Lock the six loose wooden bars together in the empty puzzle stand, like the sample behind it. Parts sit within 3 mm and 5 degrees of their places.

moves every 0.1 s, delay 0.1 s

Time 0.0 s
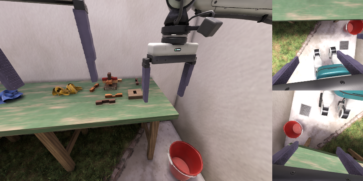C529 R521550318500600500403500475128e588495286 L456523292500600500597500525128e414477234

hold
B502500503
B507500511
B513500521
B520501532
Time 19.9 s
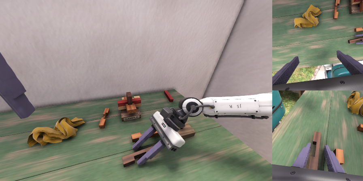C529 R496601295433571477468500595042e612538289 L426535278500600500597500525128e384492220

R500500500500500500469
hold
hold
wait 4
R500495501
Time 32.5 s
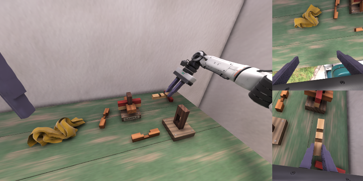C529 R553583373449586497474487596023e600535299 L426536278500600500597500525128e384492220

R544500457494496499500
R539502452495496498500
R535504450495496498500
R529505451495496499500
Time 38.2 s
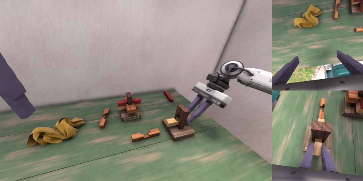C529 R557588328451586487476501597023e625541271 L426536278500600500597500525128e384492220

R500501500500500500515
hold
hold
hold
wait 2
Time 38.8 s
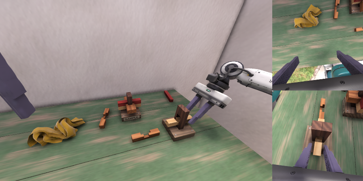C529 R557589328451586487476501597038e625541271 L426536278500600500597500525128e384492220

R500499501
R503494501
R506487502
R512478503
R515469504500501499500
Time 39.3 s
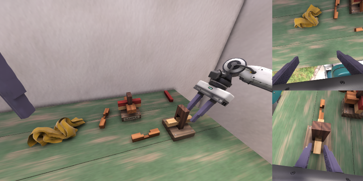C529 R560583329451586487476501597038e625541272 L426536278500600500597500525128e384492220

R507465506500508498500
R494464506500515497529
R476465506500526496500
R460467507500536494500
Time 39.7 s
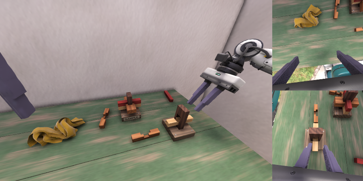C529 R557567332453588499499501600038e623537273 L426536278500600500597500525128e384492220

R452468506499541493500e485475518
R449468505498542493500e476465525
R449473504497543494500e466460530
R449480504496545495500e457457531
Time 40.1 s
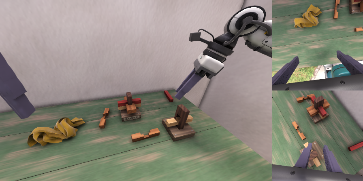C529 R536554334471593521558500582039e613523284 L426536278500600500597500525128e384492220

R447490503494547496500e446455530
R444498501493549497500e434457527
R442503500493550497500e425463523
R440504499493550499500e419471518
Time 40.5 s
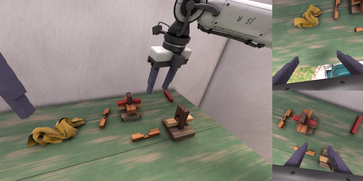C529 R512552335495597524598500522067e584505296 L426536278500600500597500525128e384492220

R439506499492550501500e419481512
R440509498492550502500
R442517498493548503500
R443525498495545504500
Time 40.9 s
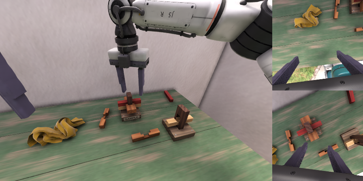C529 R486556334507599511586499450067e550500300 L426536278500600500597500525128e384492220

R445532498496542505500
R447536499496541506500
R448539500497540507500
R449539500498538507500
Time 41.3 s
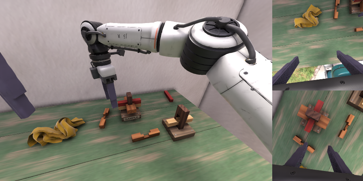C529 R462571334504600501540499408067e527510300 L426536278500600500597500525128e384492220

R458536500499532506500
R469532500500524505500
R482524501500514504500
R492515501
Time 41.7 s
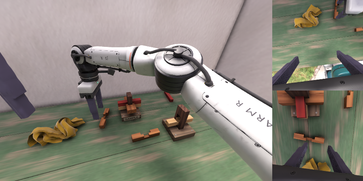C529 R448585334497600499504500400067e516519299 L426536278500600500597500525128e384492220

R498507501
R500503500
hold
hold
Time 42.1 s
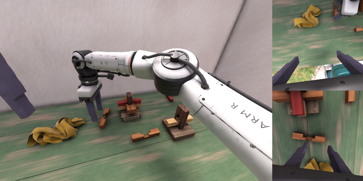C529 R448587334497600500504500400067e516520299 L426536278500600500597500525128e384492220

R500507500
R500515500
R500524500
R500528499
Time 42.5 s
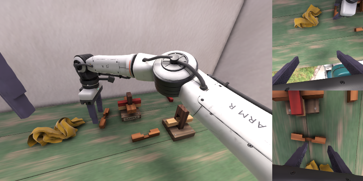C529 R448593334496600500504500400067e517522300 L426536278500600500597500525128e384492220

R500524499
R500515500
R500507500
R500502500
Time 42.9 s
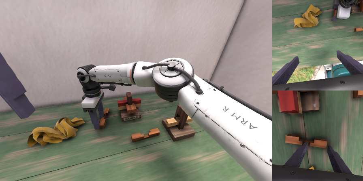C529 R448600334496600500504500400067e518525302 L426536278500600500597500525128e384492220

hold
R500500500500500500460
R500500500500500500460
R500500500500500500460
hold
R500500500500500500490
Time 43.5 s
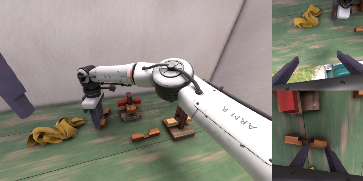C529 R448600334496600500504500400053e517525302 L426536278500600500597500525128e384492220

R500500500500500500490
R500500500500500500490
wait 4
R500494500
R501486499
R507473498
